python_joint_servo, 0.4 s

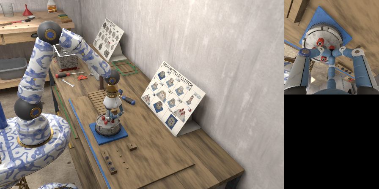R joints -18 21 -35 121 17 43 60, 431 -81 116, 1 -1 -100, 5 -100 1, 4, tips 0 -10 132, 9 6 133, -8 5 133. Torso joints 534. Base. Camera -36 -923 919, 51 66 -56, 82 -57 7
arm.servo_j([-0.322, 0.359, -0.612, 2.109, 0.289, 0.747, 1.053])
arm.gripper.move(0.004)
arm.move_thumb(0.000, -0.010, 0.132)
arm.move_index(0.009, 0.006, 0.133)
arm.move_middle(-0.008, 0.005, 0.133)
torso.move(0.534)
base.move(0.000, 0.000, 0.000)

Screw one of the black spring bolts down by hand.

arm.servo_j([-0.503, 0.426, -0.838, 2.110, 0.445, 0.784, 1.835])
arm.gripper.move(0.001)
arm.move_thumb(0.000, 0.004, 0.121)
arm.move_index(-0.009, -0.005, 0.115)
arm.move_middle(0.011, -0.008, 0.114)
